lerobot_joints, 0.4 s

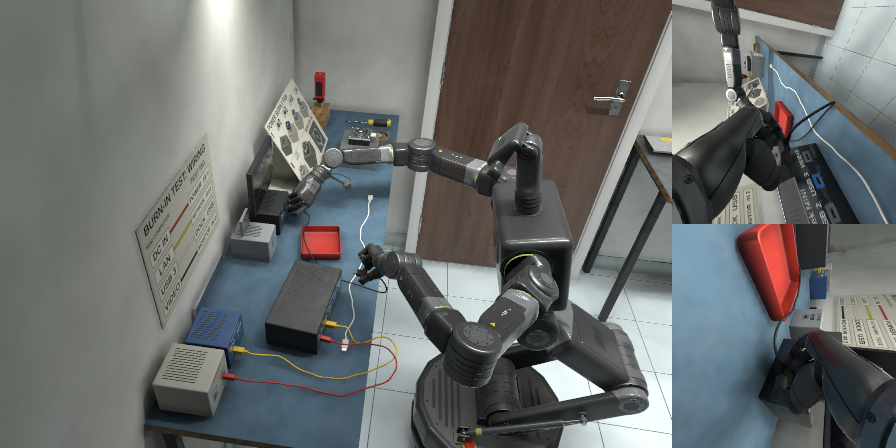R joints 96 38 -84 55 121 -46 -104, 754 -229 35, 68 1 -74, -2 100 0, 8, tips 19 31 106, 18 62 108, 6 46 63, -10 43 55, -22 42 51. L joints 129 60 -113 129 82 -30 -34, 485 114 104, 67 -7 -74, 11 99 0, 8, tips 18 -31 106, 19 -62 108, 7 -45 62, -10 -43 56, -22 -42 50. Torso joints 153. Base. Camera 415 1170 1112, 10 -78 -62, -99 -15 2
{"right_j1.pos": 96.4, "right_j2.pos": 37.6, "right_j3.pos": -84.4, "right_j4.pos": 55.2, "right_j5.pos": 121.2, "right_j6.pos": -46.0, "right_j7.pos": -103.7, "right_grip.pos": 8, "right_thumb_x.pos": 18.9, "right_thumb_y.pos": 30.9, "right_thumb_z.pos": 106.4, "right_index_x.pos": 17.7, "right_index_y.pos": 62.4, "right_index_z.pos": 108.0, "right_middle_x.pos": 6.0, "right_middle_y.pos": 45.6, "right_middle_z.pos": 62.9, "right_ring_x.pos": -10.0, "right_ring_y.pos": 43.4, "right_ring_z.pos": 55.4, "right_little_x.pos": -21.7, "right_little_y.pos": 41.6, "right_little_z.pos": 50.6, "left_j1.pos": 129.2, "left_j2.pos": 59.6, "left_j3.pos": -113.0, "left_j4.pos": 129.0, "left_j5.pos": 82.3, "left_j6.pos": -30.3, "left_j7.pos": -33.6, "left_grip.pos": 8, "left_thumb_x.pos": 17.9, "left_thumb_y.pos": -30.7, "left_thumb_z.pos": 106.2, "left_index_x.pos": 18.7, "left_index_y.pos": -62.3, "left_index_z.pos": 108.2, "left_middle_x.pos": 6.7, "left_middle_y.pos": -44.9, "left_middle_z.pos": 61.9, "left_ring_x.pos": -10.2, "left_ring_y.pos": -43.1, "left_ring_z.pos": 55.6, "left_little_x.pos": -21.9, "left_little_y.pos": -41.6, "left_little_z.pos": 50.3, "t1.pos": 153.3, "forward.pos": 0.0, "left.pos": 0.0, "turn_left.pos": 0.0}

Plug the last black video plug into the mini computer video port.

{"right_j1.pos": 96.4, "right_j2.pos": 36.1, "right_j3.pos": -83.9, "right_j4.pos": 52.4, "right_j5.pos": 121.5, "right_j6.pos": -46.7, "right_j7.pos": -104.7, "right_grip.pos": 0, "right_thumb_x.pos": 19.7, "right_thumb_y.pos": 51.7, "right_thumb_z.pos": 94.3, "right_index_x.pos": 22.7, "right_index_y.pos": 41.3, "right_index_z.pos": 95.0, "right_middle_x.pos": 6.0, "right_middle_y.pos": 45.6, "right_middle_z.pos": 63.0, "right_ring_x.pos": -10.1, "right_ring_y.pos": 43.7, "right_ring_z.pos": 55.1, "right_little_x.pos": -21.3, "right_little_y.pos": 41.6, "right_little_z.pos": 50.7, "left_j1.pos": 129.1, "left_j2.pos": 59.4, "left_j3.pos": -113.0, "left_j4.pos": 128.8, "left_j5.pos": 82.5, "left_j6.pos": -30.3, "left_j7.pos": -33.8, "left_grip.pos": 0, "left_thumb_x.pos": 17.9, "left_thumb_y.pos": -36.8, "left_thumb_z.pos": 103.1, "left_index_x.pos": 20.1, "left_index_y.pos": -51.2, "left_index_z.pos": 101.8, "left_middle_x.pos": 6.7, "left_middle_y.pos": -44.9, "left_middle_z.pos": 62.2, "left_ring_x.pos": -10.4, "left_ring_y.pos": -43.3, "left_ring_z.pos": 55.5, "left_little_x.pos": -21.4, "left_little_y.pos": -41.4, "left_little_z.pos": 50.5, "t1.pos": 153.3, "forward.pos": 0.1, "left.pos": -0.1, "turn_left.pos": 0.0}
